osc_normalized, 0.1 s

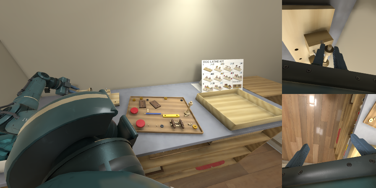R 479 -95 334, 0 0 -100, 0 100 0, 110. L -5 827 118, 59 32 -75, 31 76 57, 23. Base. Head 57 34. Camera 77 75 495, 45 69 -57, 84 -54 0

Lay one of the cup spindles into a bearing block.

[0.000, 0.000, 0.000, 0.000, 0.000, 0.000, -1.00, -0.001, 0.001, -0.035, 0.000, 0.000, 0.000, 0.99, 0.000, 0.000, 0.000, 0.000, 0.000]
